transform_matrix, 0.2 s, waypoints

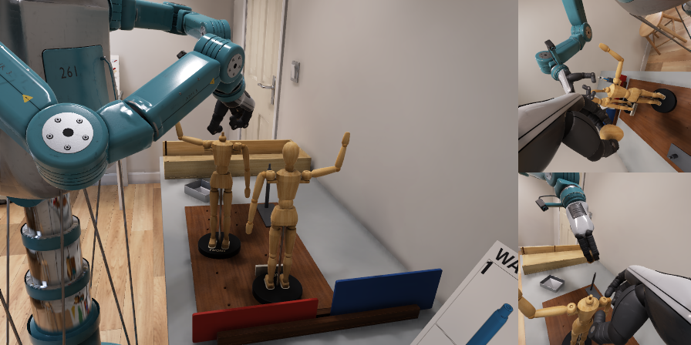R 404 72 1104, -34 26 -90, 58 81 2, 16, tips 17 25 107, 17 69 108, 6 44 74. L 404 230 1120, 48 7 -88, -14 99 0, 24, tips 16 -28 124, 24 -67 125, 6 -67 125. Base. Camera 585 -727 1333, -12 92 -36, 99 15 6
right matrix: -0.739 0.582 -0.339 0.404 0.521 0.813 0.260 0.072 0.426 0.016 -0.904 1.104; gripper: 0.016; thumb: 0.017 0.025 0.107; index: 0.017 0.069 0.108; middle: 0.006 0.044 0.074
left matrix: -0.869 -0.140 0.475 0.404 -0.120 0.990 0.071 0.230 -0.481 0.005 -0.877 1.120; gripper: 0.024; thumb: 0.016 -0.028 0.124; index: 0.024 -0.067 0.125; middle: 0.006 -0.067 0.125
base: 0.000 0.000 0.000

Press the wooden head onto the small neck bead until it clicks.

right matrix: -0.657 0.696 -0.291 0.398 0.629 0.718 0.297 0.043 0.416 0.012 -0.909 1.096; gripper: 0.017; thumb: 0.017 0.024 0.107; index: 0.017 0.070 0.107
left matrix: -0.879 -0.079 0.470 0.403 -0.070 0.997 0.037 0.190 -0.471 -0.001 -0.882 1.137; gripper: 0.009; thumb: 0.017 -0.041 0.120; index: 0.023 -0.060 0.123; middle: 0.006 -0.061 0.123
